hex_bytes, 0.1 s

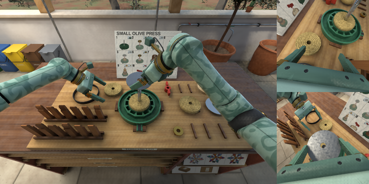R 7 322 363, -57 76 31, 47 0 88, 101. L -187 457 416, 64 76 9, 14 0 -99, 110. Base. Head 0 48. Camera 553, 0 74 67, 100 0 0

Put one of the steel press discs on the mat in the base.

7D58078138008008002C7800800800800800800000800800800800800
